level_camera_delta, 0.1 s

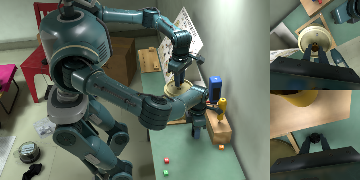R 189 919 827, 1 100 -1, 7 -1 -100, 33. L 136 769 983, 0 100 1, -66 0 -75, 23. Base. Camera 1734, -4 63 77, 100 7 0

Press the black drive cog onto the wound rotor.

R500500500500500500467 L500501500499501500477 B500500500
